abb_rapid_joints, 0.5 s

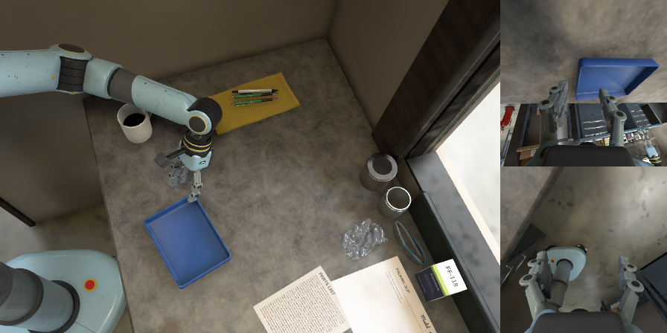R joints 30 0 86 0 -115 0, 516 -241 133, 0 0 -100, 0 -100 0, 104. L joints 3 47 84 76 -93 58, 369 427 79, -4 -48 -88, 89 -42 19, 54. Torso joints 538. Camera 669 119 1131, -16 38 -91, 90 44 3
T_ROB_R: MoveAbsJ [29.6,-0.1,86.3,-0.1,-115.2,0.0], vmax, fine, tool0;
T_ROB_R: g_MoveTo 104.0;
T_ROB_L: MoveAbsJ [3.1,47.0,84.5,75.5,-92.8,58.2], vmax, fine, tool0;
T_ROB_L: g_MoveTo 54.3;
Set_torso [538.0];

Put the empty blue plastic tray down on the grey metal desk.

T_ROB_L: MoveAbsJ [4.8,54.1,88.7,83.4,-95.5,63.1], vmax, fine, tool0;
T_ROB_L: g_MoveTo 59.9;
